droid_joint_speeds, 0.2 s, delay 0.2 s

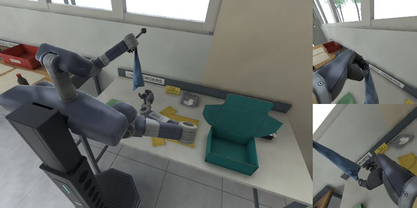R joints 66 78 -118 121 148 44 10, 518 -120 211, 56 81 -17, 82 -57 0, 40, tips 15 19 124, 21 74 125, 4 74 125, -13 75 122, -27 76 109. L joints -15 104 -58 49 12 -109 100, 648 -11 469, 60 -9 -80, -47 -85 -26, 0, tips 15 -41 122, 21 -55 124, 4 -55 125, -12 -51 122, -27 -54 110. Torso joints 544. Base. Camera -334 -491 923, 72 22 -66, 33 -94 4

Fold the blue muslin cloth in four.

[0.11, 0.06, 0.05, -0.07, -0.10, -0.35, 0.12, 0.58, 0.000, 0.000, 0.000, 0.000, 0.000, 0.000, 0.000, 0.000, 0.000, 0.000, 0.000, 0.000, 0.000, 0.000, 0.000, 0.28, -0.09, 0.13, 0.47, 0.15, 0.07, -0.27, 1.00, 0.000, 0.000, 0.000, 0.000, 0.000, 0.000, 0.000, 0.000, 0.000, 0.000, 0.000, 0.000, 0.000, 0.000, 0.000, 0.000, 0.000, 0.000, 0.00]
